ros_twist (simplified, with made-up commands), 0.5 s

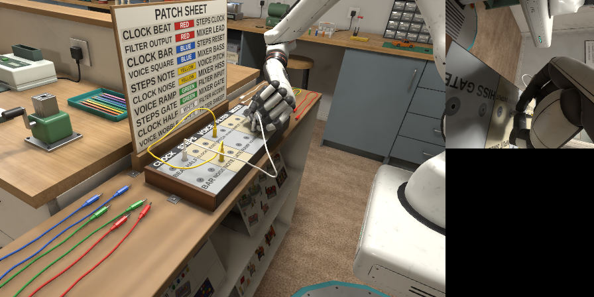R 508 -111 54, 35 61 -71, -87 50 0, 0, tips 22 52 155, 26 77 158, 9 64 89, -14 61 80, -31 59 72. Base. Camera 234 579 421, 40 -76 -51, -87 -50 6

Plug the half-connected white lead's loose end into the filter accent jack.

twist: {linear: {x: 0.001, y: 0.001, z: 0.000}, angular: {x: 0.00, y: 0.00, z: 0.00}}
gripper: {position: 0.000}
thumb: {thumb_x: -0.009, thumb_y: -0.040, thumb_z: 0.018}
index: {index_x: -0.008, index_y: 0.042, index_z: 0.026}
middle: {middle_x: 0.000, middle_y: 0.000, middle_z: 0.000}
ring: {ring_x: 0.000, ring_y: 0.000, ring_z: 0.000}
little: {little_x: 0.000, little_y: 0.000, little_z: 0.000}
cmd_vel: {linear: {x: 0.000, y: 0.000}, angular: {z: 0.000}}
